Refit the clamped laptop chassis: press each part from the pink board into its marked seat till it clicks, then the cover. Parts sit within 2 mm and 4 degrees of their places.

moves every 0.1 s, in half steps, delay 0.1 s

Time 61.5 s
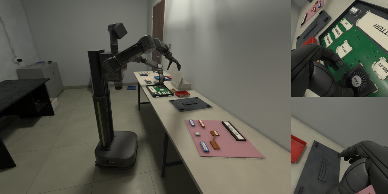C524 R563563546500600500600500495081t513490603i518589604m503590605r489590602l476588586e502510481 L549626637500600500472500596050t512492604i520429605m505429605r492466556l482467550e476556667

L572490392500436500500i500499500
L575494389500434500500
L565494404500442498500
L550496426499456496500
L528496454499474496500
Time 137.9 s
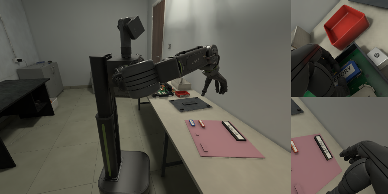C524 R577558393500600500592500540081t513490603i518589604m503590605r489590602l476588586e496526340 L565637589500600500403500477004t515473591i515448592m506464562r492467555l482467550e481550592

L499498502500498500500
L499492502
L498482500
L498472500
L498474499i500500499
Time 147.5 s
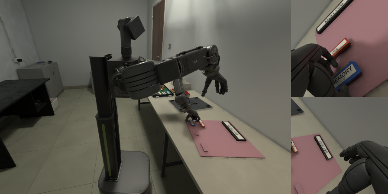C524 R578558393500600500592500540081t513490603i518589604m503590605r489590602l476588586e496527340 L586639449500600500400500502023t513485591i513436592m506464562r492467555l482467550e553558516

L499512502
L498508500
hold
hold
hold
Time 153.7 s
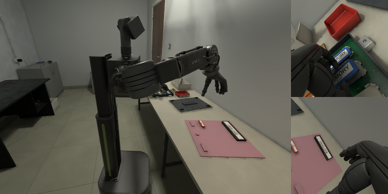C524 R578558393500600500592500540081t513490603i518589604m503590605r489590602l476588586e497527340 L552635587500600500403500478016t515481591i515442592m506464558r491466551l482466546e466551592

L505508495500506500500
L503510495
L501512498
L500512498
L500514498
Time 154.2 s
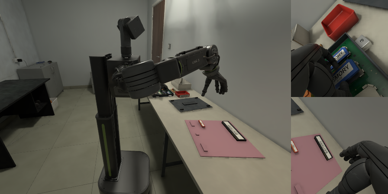C524 R578558393500600500592500540081t513490603i518589604m503590605r489590602l476588586e497527340 L553637587500600500402500480016t515481591i515442592m506464558r491466551l482466546e469551592

L498514499
L498512500
L498512500e515496502
L498512499t499499500i500503499e517494502
L498498499i500501500e502498500
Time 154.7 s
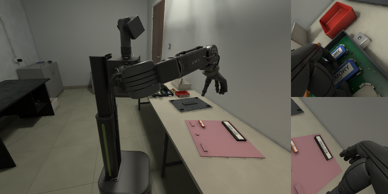C524 R577558393500600500592500540081t513490603i518589604m503590605r489590602l476588586e497527340 L553639587500600500402500480015t515481591i514442592m506464558r491466551l482466546e470551592

Lt500501500i500499500e496504499
Lt500502500i500499500
Lt500503500i500498500
Lt500503500i500497500
Lt500504500i500495500
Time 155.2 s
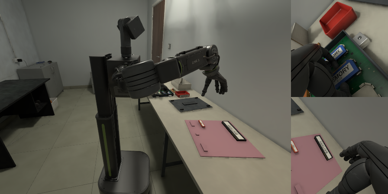C524 R578558393500600500592500540081t513490603i518589604m503590605r489590602l476588586e497527340 L553639587500600500402500480019t514484591i514440592m506464558r491466551l482466546e470551592

Lt500501500
L500488500
L498478500i500498500m500500501r500500501l500500501
L498478499m500500502r500500502
L498484499i499500500m500500503l500501502
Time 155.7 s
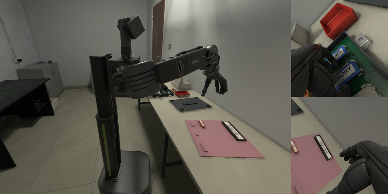C524 R578558393500600500592500540081t513490603i518589604m503590605r489590602l476588586e497527340 L553637587500600500402500480023t514485591i514436592m506464558r491466551l482466547e469551592

Lt499500499m500500503r500500502l500501502
Lr500500502l501501502
Lm500500502l500500501
Lr500500502l501500501
Lt501496500i501505500l500500501
Lt501490500i501511500
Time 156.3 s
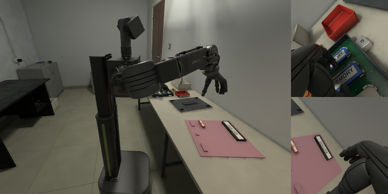C524 R578558393500600500592500540081t513490603i518589604m503590605r489590602l476588586e497527340 L553636587500600500402500480021t514485590i513437592m506464562r491466555l482467550e468550592

L496498499t501489500i501511500
Li501506500
L498500499t500500499i501502499
L498506499t500496497i502510495m500500498r500500498l501500499
L498510499t500503500i500501500m499500500r501500500l501500500
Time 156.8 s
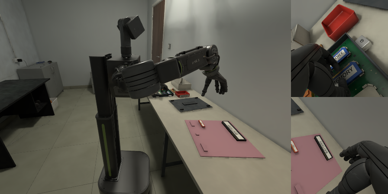C524 R578558393500600500592500540081t513490603i518589604m503590605r489590602l476588586e497527340 L553636586500600500402500480006t514475590i515449591m506464562r491466555l482467550e468550592

L498512500t500499501
L498512500t500497500i500501500m500500501
L498514500t501487494i502511493m500500498r499500498l500500498
L498514499t501500500i500499500m500499500r499500500l499500500e517498502
L498516500t500502502i499495503m500500501l500500501e519496502
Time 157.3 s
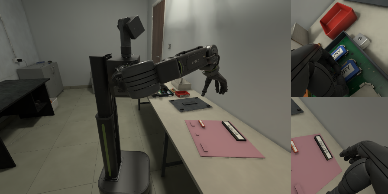C524 R578558393500600500592500540081t513490603i518589604m503590605r489590602l476588586e497527340 L552639586500600500402500480000t515468587i516456587m505464561r492466554l482467549e469551592

L498516500t500507505i498490506l500500501e519496502
L498522500t500508505i498489506m500500501e519498502
L498526500t500509506i498488507e519500502
L498530500t500511506i497487507e521502501
L499534502500500502500t500512507i497485508e521504501
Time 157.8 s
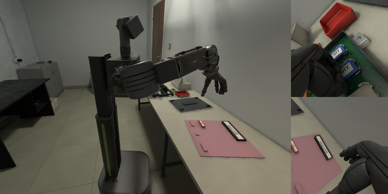C524 R577558393500600500592500540081t513490603i518589604m503590605r489590602l476588586e497527340 L552639586501600500402501480000t514467586i516454587m505464563r491466555l482467550e472549592

L498538500t500513508i496484509e525504502
L503504503500500500500t500513508i497487509
L502504501499500502500t501504504i499497505m500500499r500500499l500500499
L505506505500500500500t501499502i500502502m500500497r500500497l501500498
Lt502493498i501507498
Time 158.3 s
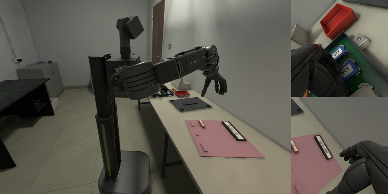C524 R577558393500600500592500540081t513490603i518589604m503590605r489590602l476588586e497527340 L553639586502600500402501480000t514470588i516453589m505463562r491466554l482467549e472549592

Lt502492497m500500497l501500498
Lt501493498m500500497r500500498l501500498
L497504503t501497500i500501501r500500498
L496486501t500501501i499498502m500500497r500500498l500500498
L496466501t500502502i499497503r500500498l500500498
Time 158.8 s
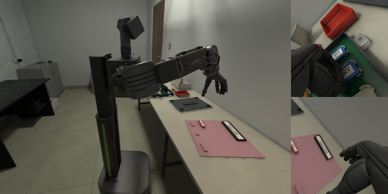C524 R578558393500600500592500540081t513490603i518589604m503590605r489590602l476588586e497527340 L553639586502600500402502480000t515466587i516456588m505463557r492466551l483467546e472549592

L498462500t500504502i499496502m500500497r500500498
Lt500507503i499494503m500500503r500500502l500500502
L498486499i499495502
hold
Lm500500502r500500502
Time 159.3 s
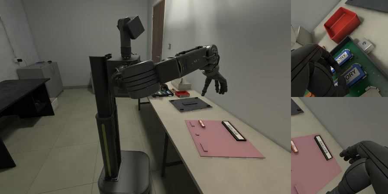C524 R577558393500600500592500540081t513490603i518589604m503590605r489590602l476588586e497527340 L553634587502600500402502480003t515472590i515449592m505464558r492466552l482467547e469547592

Lm500500502r500500502l500500501
Ll500500501
Rr500498500 Lm500500502r500500502l500500501
Ri501500500m501500500r500479500l501492504 Lm500500502l500500501
Ri502500500r501453487l503466504 Ll500500501
Rm502500500r502449465l506447487
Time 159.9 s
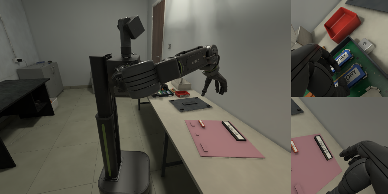C524 R578558393500600500592500540081t513490603i519589604m504590605r490568602l477577590e497527340 L553634587502600500402502480005t515473591i515448592m505464562r492467555l482467549e469547592

Rr502466457l505455465 Ll501500501
Rr501487469l503477462
Rl500497475
Rr500500497l500500493
R499502502t500503501i500494501m500497500r500501496l500501496 L498492499
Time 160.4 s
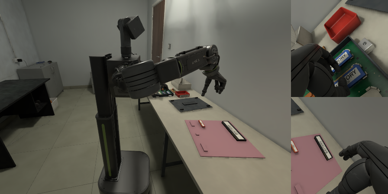C524 R578558393500600500592500540081t513489603i520589604m505590605r491533559l482533552e497527340 L553634587502600500402502480005t515473591i515448592m505464562r492467555l482467550e469547592

R506518515500504500500t500509501i500488501m500491500 L499470496500502502500
R512542532500508500500t500511501i500486501m500488500 L506448484501504504500
R524572556500514500500t500511500i500488500m500488500 L523440445501518504500
R533596574500518500500t500511500i500489500m500488500 L544446403500530502500
R540610585500520500500t500512500i500489500m500488500 L559454370498542500500
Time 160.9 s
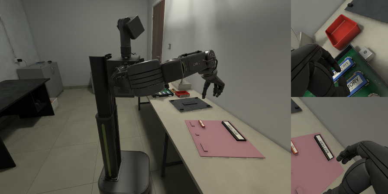C524 R580565399500600500593500536061t513502604i520573605m505577605r491534556l482533550e500526341 L555627582500600501401500485005t515473591i515448592m505464562r492467555l483467550e468546592

R541616591502522500500t500513500i500494500m500488500e594492555 L564452359498544500500
R540616593501522498500t500505500i500495500m500495500e601500566 L561432363500544500500
R538616594501522498500t500504500i500497500m500495500e605510575 L553406374500540500500
R538616594501522498500t500503500e607526585 L548384387500536500500
R540618593501522498500t500506499i500497499m500496499r500500499e605540591 L542370397498532500500
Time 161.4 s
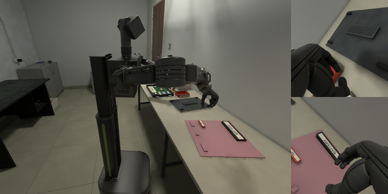C524 R589588417499600499598501521038t513513605i520563606m505564605r491534556l482533550e519525352 L568614556500600501401500514005t515473591i515448592m505464562r492467555l483467550e480547592

R541618593501522498500t501522495i499489498m500489497r500500497l501500498 L539360408498530500500
R541618593501522498500t500504500i500498500m500498500r500500499l501500500 L537354415498528499500
R541618593501522498500t500496501i501503501m500502501 L534350420500526498500
R539612591501522498500i501506501r500500501l500500501e570578608 L530348422500524500500
R531594577501518498500e553566598 L529346425500524500500e586468475
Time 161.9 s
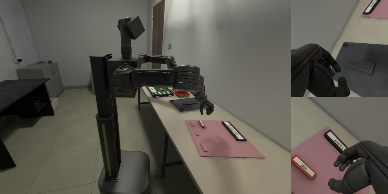C524 R599615437499600500600501504030t513519604i520561605m505561605r491534555l482533549e541539376 L577582537500600500406500535005t515473591i515448592m505464562r492467555l483467550e495546590

R523570558501514498500 L528350429500522500500e585458471
R513542534 L524372438500520500500
L515402453500514500500
L507442469
L502472485
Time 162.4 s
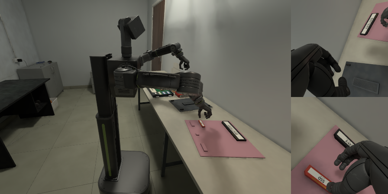C524 R602624445500600500600500498033t513516605i520562605m505562605r491534555l482533550e546545386 L581559526500600500411499546005t515473591i515448592m505464562r492467555l483467550e509539585

hold
hold
hold
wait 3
R499498496 L495500497
hold
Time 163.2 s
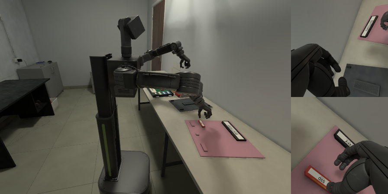C524 R602624445500600500600500498033t513516605i520562605m505562605r491534555l482533550e546545386 L582558525500600500411500546005t515473591i515448592m505464562r492467555l483467550e510539585

hold
L497498497
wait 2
R498512500498500500500
R497528503
R497544505
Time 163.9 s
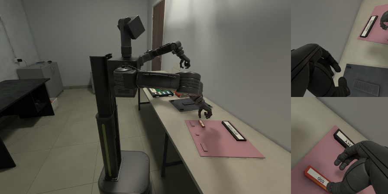C524 R602624445500600500600500498033t513516605i520562605m505562605r491534555l482533550e546545386 L582558525500600500411500546005t515473591i515448592m505464562r492467555l483467550e510539585

R497552505
R499552502
R496546501
R498534499
R497524497
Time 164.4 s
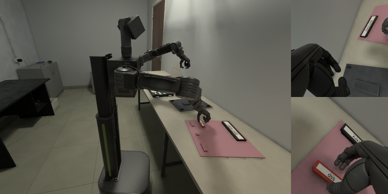C524 R602635446500600499600500498033t513516605i520562605m505562605r491534555l482533550e546553389 L582558525500600500411500546005t515473591i515448592m505464562r492467555l483467550e510539585

hold
hold
hold
Rt500504500i500497500m500497500
Rt500506500i500495500m500495500
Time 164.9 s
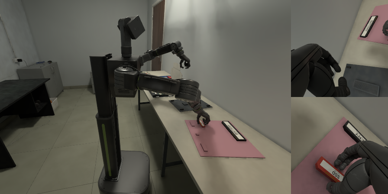C524 R602637446500600499600500498033t513517605i520562605m505562605r491534555l482533550e546554389 L582558525500600500411500546005t515473591i515448592m505464562r492467555l483467550e510539585

Ri500495500m500495500
Rt500505500i500495500m500495500
Rt500505500i500495500m500495500
Ri500495500m500495500
Rt500501500i500499500m500499500
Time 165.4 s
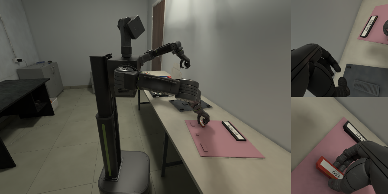C524 R602637446500600499600500498020t513523605i520555606m505555606r491534555l482533550e546554389 L582558525500600500411500546005t515473591i515448592m505464562r492467555l483467550e510539585

Rt500508497i499496498m500497498r500500499
Rt501516495i499493498m500494497r500500497l500500498
Rt502520493i499491497m499491496
R498498499l501500498
R498488499i498490497m499490496r500500498l501501498
R498474499r500500498e502480500
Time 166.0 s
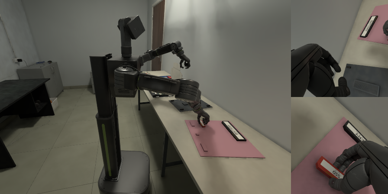C524 R602637446500600499600500498017t513525604i520554605m505554605r491534553l482533548e546554389 L582558525500600500411500546005t515473591i515448592m505464562r492467555l483467550e510539585

R498456499r500500498l500500498e501470494
R500444498e500464492
R498442499r500500498l500500498e501462494
R498444499
R498460500
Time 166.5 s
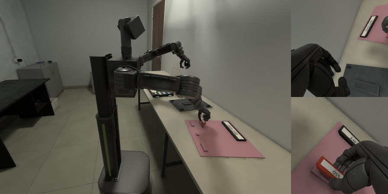C524 R602629446500600499600500498017t513525604i519554605m505554605r492534550l482534545e546549387 L582558525500600500411500546005t515473591i515448592m505464562r492467555l483467550e510539585

Rt501519494r500501498l500501499
hold
hold
hold
B500501502
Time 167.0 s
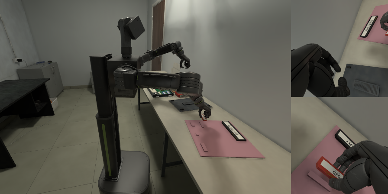C524 R602624446500600499600500498017t513525604i519554605m505554605r492535548l482535543e546545387 L582558525500600500411500546005t515473591i515448592m505464562r492467555l483467550e510539584

B501502509
B503505518
B504508528
B506512537
B507514547
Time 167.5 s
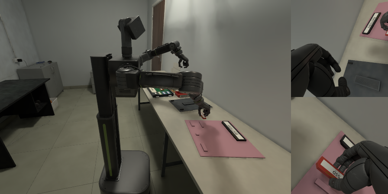C524 R604624454500600500600500503017t513525604i519554605m505554605r492535548l482535543e551546393 L579558532500600500409500542005t515473591i515448592m505464562r492467555l483467550e505539589

B508517555
B508519562
B509520568
B510522574
B510523578
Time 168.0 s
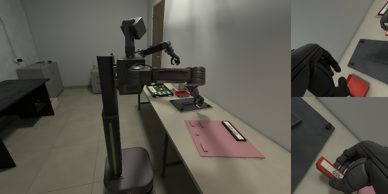C524 R606625494500600499597500523017t513525604i519554605m505554605r492535548l482535543e567545422 L567558565500600500403500523005t515473591i515448592m505464562r492467555l483467550e483539605

B510525581
B511525583
B511526584
B511525584
B511525583
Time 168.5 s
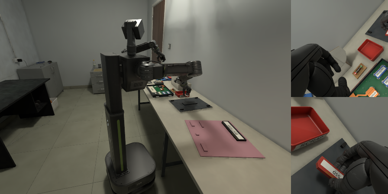C524 R596625549500600499586500551017t513525604i519554605m505554605r492535548l482535543e579545469 L538558606500600500400500493005t515473591i515448592m505464562r492467555l483467550e445539619

B510524580
B510523575
B509521570
B509519565
B508517558
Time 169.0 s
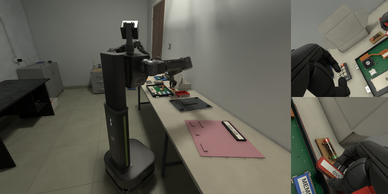C524 R569625601500600499567500574017t513525604i519554605m505554605r492535548l482535543e576545523 L496558637500600500407500463005t515473591i515448592m505464562r492467555l483467550e401539621

B507515550
B506512541
B504510532
B503507522
B502504513
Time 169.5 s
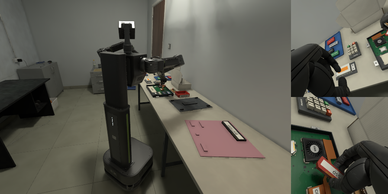C524 R550624622501600499555500584017t513525604i519554605m505554605r492535548l482535543e570545543 L472558647500600500413500450005t515473591i515448592m505464562r492467555l483467550e384539618

hold
hold
hold
hold
hold
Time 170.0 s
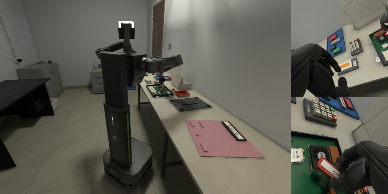C524 R547625625500600500553500585017t513525604i519554605m505554605r492535548l482535543e569545547 L469558648500600500415500448005t515473591i515448592m505464562r492467555l483467550e381539617

hold
hold
hold
R499498488500484500500
R499498478500468502500
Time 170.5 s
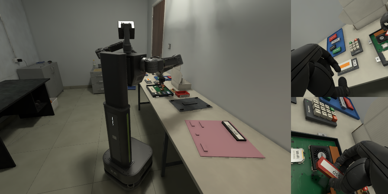C524 R547625625500600500553500585017t513525604i519554605m505554605r492535548l482535543e569546547 L469558648500600500415500448005t515473591i515448592m505464562r492467555l483467550e381539617

R497498464500442502500
R494498452500422502500e538480447
R494498444500410500500e539476441
R491498440500404500500e536484444
R491498440500404502500e532488445
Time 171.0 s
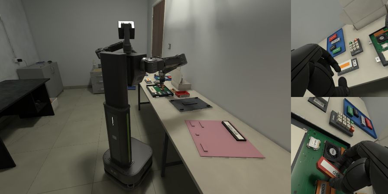C524 R546625617500600499510501599017t513525604i519554605m505554605r492535548l482535543e575543539 L469558648500600500415500448005t515473591i515448592m505464562r492467555l483467550e381539617

R492498442500404502500e524486455
R495498446502408501500e522510457
R496494451502412501500e523538453
R494496450502412501500e523564451
R490496445501408504500e518570456
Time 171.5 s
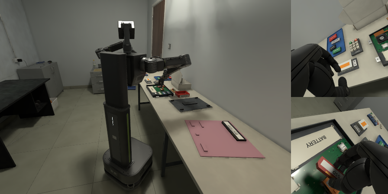C524 R545624606501600499444502583017t513525604i519554605m505554605r492535548l482535543e582546526 L469558648500600500415500448005t515473591i515448592m505464562r492467555l483467550e381539617

R490496443501404504500e509562471
R489496441501400504500e501546489
R492496442500400502500
R491498440500400502500
R491500440500400502500e489516523
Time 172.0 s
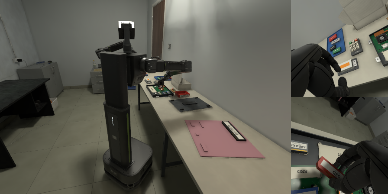C524 R543624596501600500407500536017t513525604i519554605m505554605r492535548l482535543e583554522 L469558648500600500415500448005t515473591i515448592m505464562r492467555l482467550e381539618

R491506440498400500500e487506530
R492520452498418500500e484510535
R494542468498444500500e483522531
R496546483e487522522
R500534490
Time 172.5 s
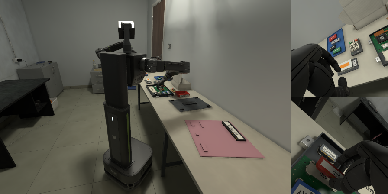C524 R542628586499600500402500480017t513525604i519554605m505554605r492535548l482535543e581557527 L469558648500600500415500448005t515473591i515448592m505464562r492467555l483467550e381539617

R501514494500496498500
hold
hold
hold
hold
hold
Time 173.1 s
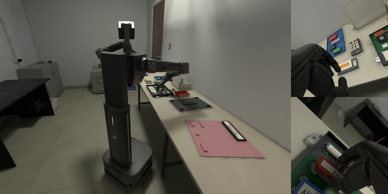C524 R542631586500600500403500477017t513525604i519554605m505554605r492535548l482535543e580558528 L469558648500600500415500448005t515473591i515448592m505464562r492467555l483467550e381539617

R500500500
R498500500
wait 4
R499502494
R498506492500502500500
R498510492
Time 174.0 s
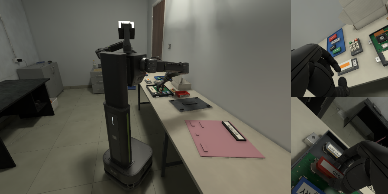C524 R541631586500600500403500477017t513525604i519554605m505554605r492535548l482535543e580558529 L469558648500600500415500448005t515473591i515448592m505464562r492467555l483467550e381539618

R499512494t500519494m500491497r500501499l500500499
R499514496
R500514498
R500514498
R500514498
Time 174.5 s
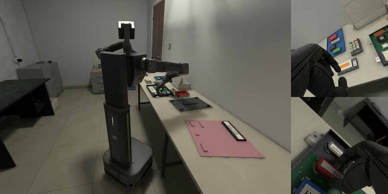C524 R541634585500600500402500478017t511525604i519554605m505555606r492535547l481535543e580560528 L469558648500600500415500448005t515473591i515448592m505464562r492467555l483467550e381539617

R500514498
R500514498t503518494r500501500
R500498498
hold
hold
